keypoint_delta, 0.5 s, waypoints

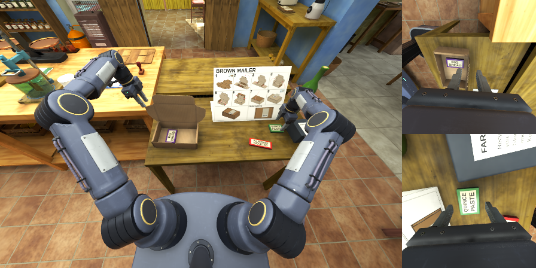R 495 648 539, 0 100 0, -2 0 -100, 77. L -305 488 555, 27 96 -2, 4 1 100, 34. Base. Head 2 54. Camera 704, 0 82 58, 100 0 0

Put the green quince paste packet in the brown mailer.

R497541500499500496499500505 L500500500499500500500500500 B500500500 E501500
